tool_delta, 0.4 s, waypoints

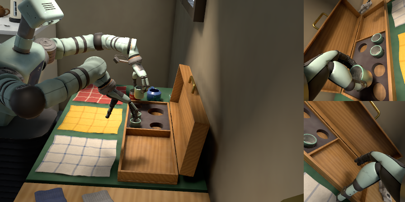R -70 549 1104, 0 100 0, 100 0 1, 81, tips 13 -10 103, 18 89 104, 3 90 105. L -14 570 1444, 0 100 0, -70 0 72, 39, tips 14 -11 105, 18 -62 106, 3 -63 105. Base. Camera 1483, 3 40 92, 100 -8 0

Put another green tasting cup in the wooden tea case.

R500500500 L536480526500501515485t501485498i500508498m500506498 B500500500
